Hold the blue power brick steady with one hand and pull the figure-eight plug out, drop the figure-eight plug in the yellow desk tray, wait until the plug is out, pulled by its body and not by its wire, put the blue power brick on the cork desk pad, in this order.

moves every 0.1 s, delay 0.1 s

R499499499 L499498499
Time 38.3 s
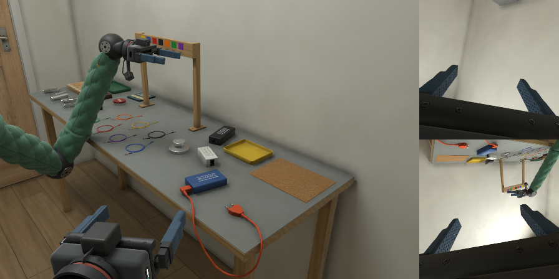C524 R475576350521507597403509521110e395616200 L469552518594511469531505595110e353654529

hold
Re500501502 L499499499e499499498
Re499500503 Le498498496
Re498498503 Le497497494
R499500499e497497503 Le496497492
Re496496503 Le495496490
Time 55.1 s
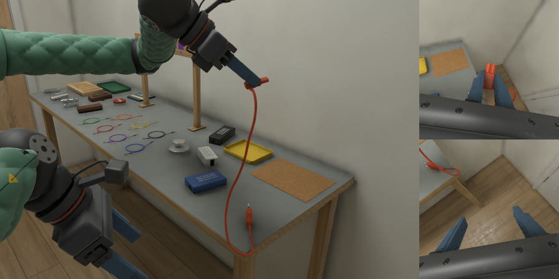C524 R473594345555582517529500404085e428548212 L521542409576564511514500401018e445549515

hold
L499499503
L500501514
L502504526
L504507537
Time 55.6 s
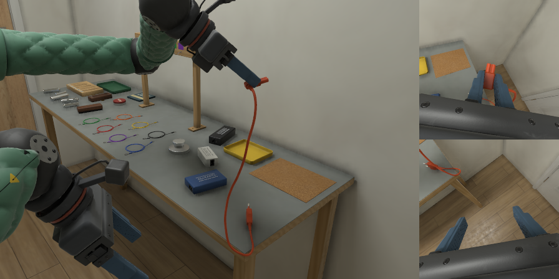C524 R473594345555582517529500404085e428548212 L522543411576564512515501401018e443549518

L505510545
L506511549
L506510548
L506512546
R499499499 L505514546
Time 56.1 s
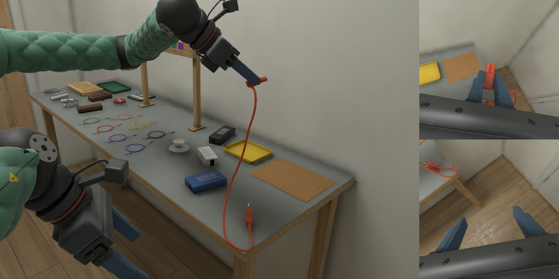C524 R473594346555582517529500404085e428548212 L525549435576564511514500401018e425550534

L505517545
L505519544
L504523543499498502500
L503526541499497504500
L502530539499497504500
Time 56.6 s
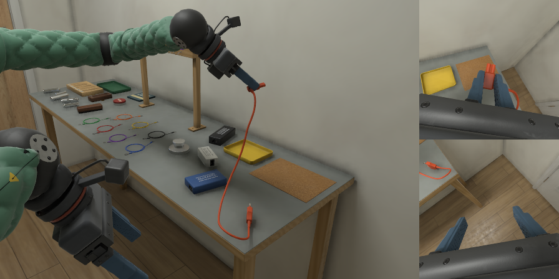C524 R473594346555582517529500404085e428548212 L529560460575565512515500401018e406549547

L501531536499497504500
L501533535499497504500
L501535534499497505500
L501536532499497505500
L501536532499497504500
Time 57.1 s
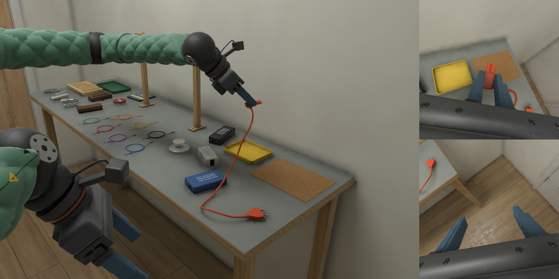C524 R473594346555582517529500404085e428548212 L530578481569571514521499402018e395550553

L501536532499497504500
L501536532499497504500
L500536532500497504500
L500535533500497504500
L501535532499497505500
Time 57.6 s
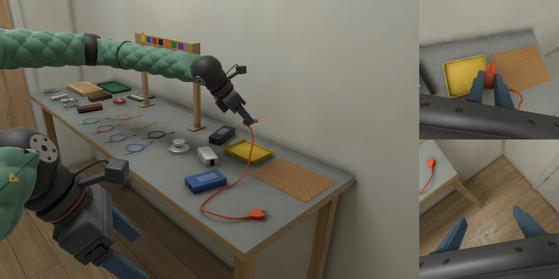C524 R473594346555582517529500404085e428548211 L531600500562577517526500404018e389551555

L501536531499497504500
L500535525499497503500
L500532518500498502500
L499529510
L499526503
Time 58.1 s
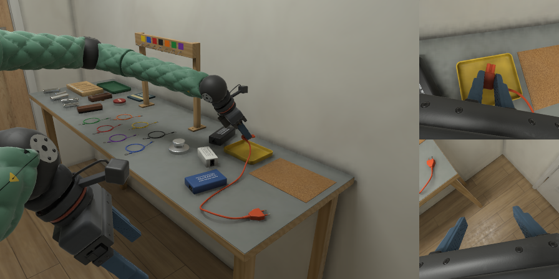C524 R473594346555582517529500404085e427548211 L532620515555581518531500405018e387555555

L499520500500500500500
L499513499
L498506500
hold
hold
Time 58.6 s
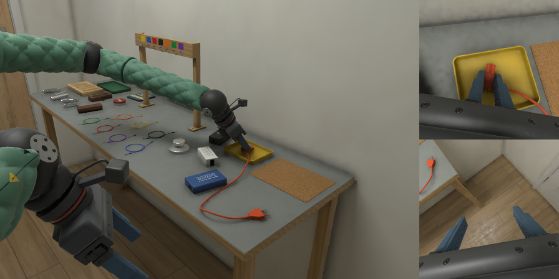C524 R473594346555582517529500404085e427548211 L532630516555582518531500405018e388558554

hold
hold
hold
L500497498
hold
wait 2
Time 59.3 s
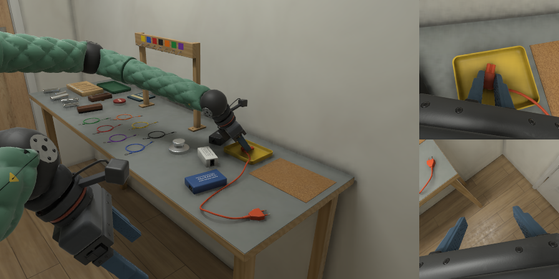C524 R473594346555582517529500404085e427548211 L532630516555582518531500405018e388558554

L499498500500500500517
hold
hold
hold
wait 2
L497491498
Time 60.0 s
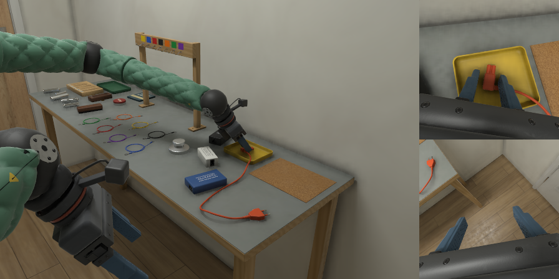C524 R473594346555582517529500404085e427548211 L532630516555582518531500405035e388558554

L494480497
L488471493500499500504
L482467485
L479473476500499500514
L476485468500497500500
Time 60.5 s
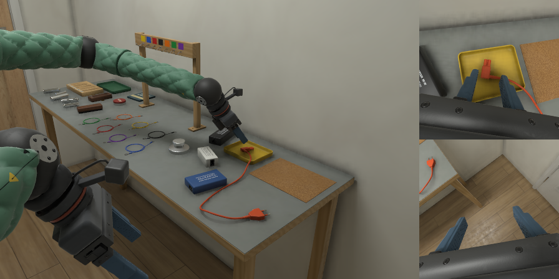C524 R473594346555582517529500404085e427548211 L527618511555582519532500405049e385554556

L474493461500497500509e505502498
L473496460500497500500e507503497
L474496461500496500509
L473496461500497500500
L473496460500497500510
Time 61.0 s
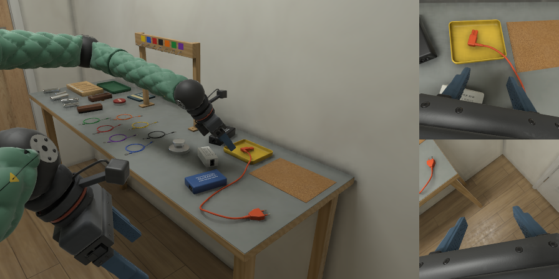C524 R473594346555582517529500404085e428549211 L513616491554582522538500408067e384553556

L473496461500497501500
L474496461500496501509
L474496461500496500500
L473497461500497500509
L474496462500497500500
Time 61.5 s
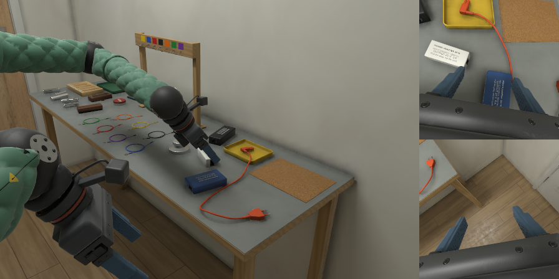C524 R473594346555582517529500404085e428549212 L498614470552582526544500410095e389558553

L477496466500497500504
L483497475
L490498485500499500500
L495498494
L498498498
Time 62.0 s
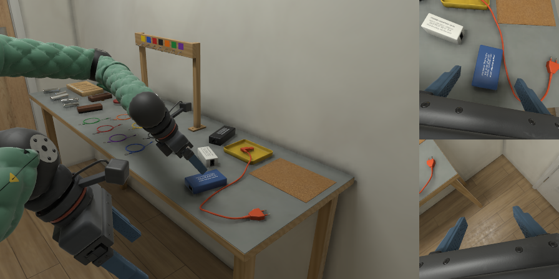C524 R473594346555582517529500404085e428549212 L489613456551582527547500412099e396564549

hold
hold
L502510501500500500486
L505521502500500500476
L506525503
L505524503
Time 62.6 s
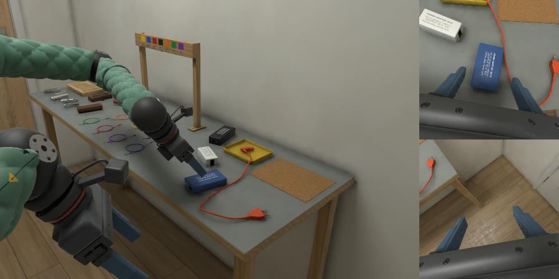C524 R473594345555582517529500404085e428549212 L490618457551582527547500412075e396566549

L505520503500499500500
L504516502
L503515501
L503513502
L501506501
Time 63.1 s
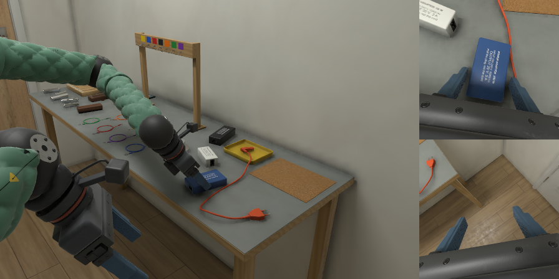C524 R473594346555582517529500404085e428549212 L493630459550582528548500412075e396570547

hold
L499499499
L499499499500500500460
L499498499500500500460
L499498499500500500460
L499498500500500500460
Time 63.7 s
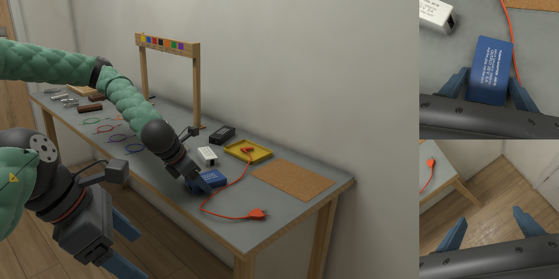C524 R473594346555582517529500404085e428549212 L494632459550582528548500412067e396570547

L499498499500500500490
L499498499500500500490
L499498499500500500490
hold
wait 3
L499484499e505494500
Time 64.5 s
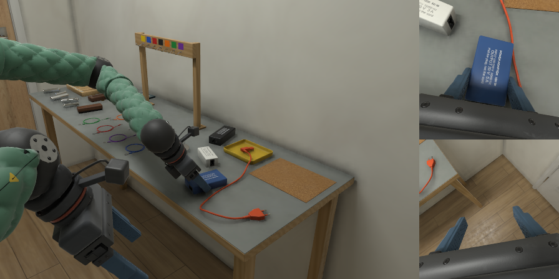C524 R473594346555582517529500404085e428549212 L494632459550582528548500412063e396570547

L501469500
L511461501
L523463502
L536477505
L546490507
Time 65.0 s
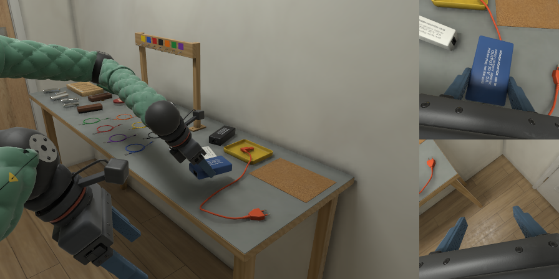C524 R473594345555582517529500404085e428549212 L499619460550582527548500412063e399566547

L550498508
L551499507
L549499507
L550498508
L549498508
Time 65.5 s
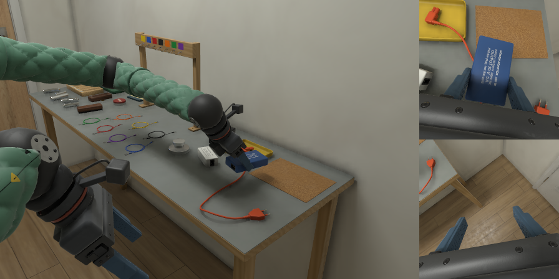C524 R473594346555582517529500404085e428549212 L527617464549582527548500412064e411568540

L549498507
L550499507
L548500507
L537508506
L524517504
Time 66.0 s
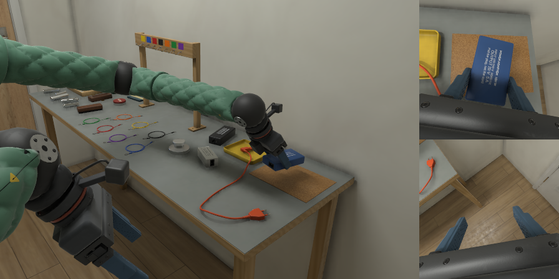C524 R473594346555582517529500404085e428549212 L554618469549582527548500412064e425571529

L510521502
L501520500
L498517499
L498512499
L499505499
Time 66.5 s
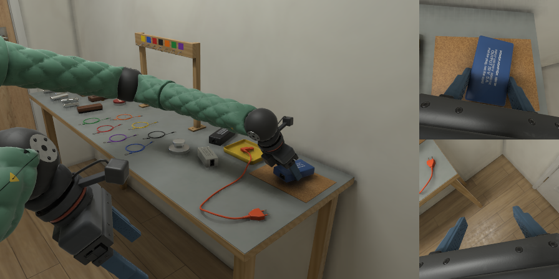C524 R473594346555582517529500404085e428549212 L561629470550582527548500412064e427575525

hold
hold
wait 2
L499498499501500499516
hold
hold
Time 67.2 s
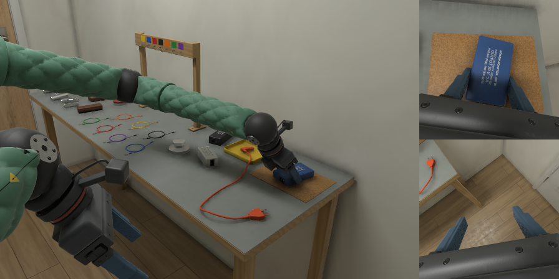C524 R473594346555582517529500404085e428549212 L561631470550582528548500412064e427576524

L499498500500500500500
hold
hold
L498496499
L496487497
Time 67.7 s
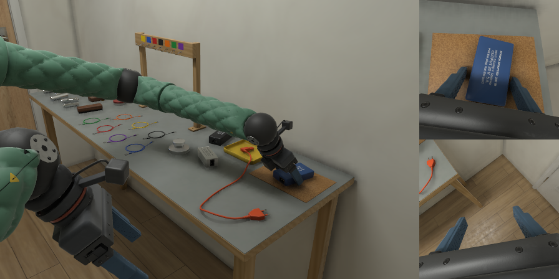C524 R473594346555582517529500404085e428549212 L561631470550582528548500412080e427576524

L492475496
L487465495
L481459494
L475460494
L471464495
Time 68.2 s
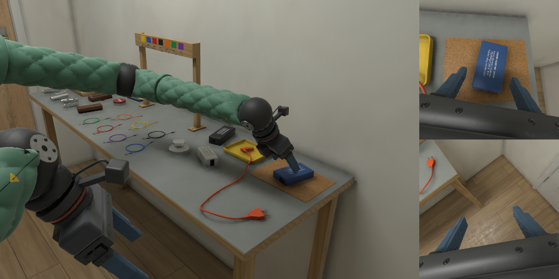C524 R473594346555582517529500404085e428549212 L555618468551582528548500412080e426570528

L469466496
L470468496
L476475497
L483482498
L491490498
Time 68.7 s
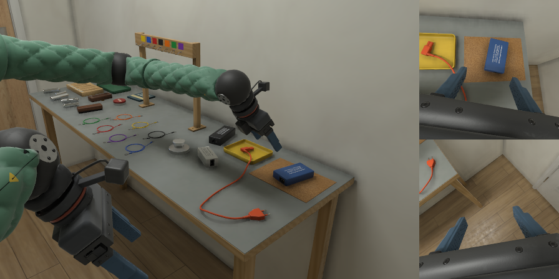C524 R473594346555582517529500404085e428549212 L540601466551581528548500412080e419564536

hold
hold
hold
hold
hold
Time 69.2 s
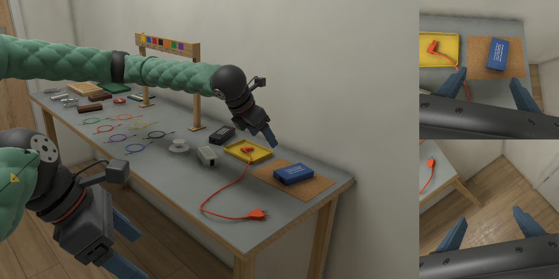C524 R473594346555582517529500404085e428549212 L538599466550582528548500412080e418563536

hold
hold
hold
hold
hold
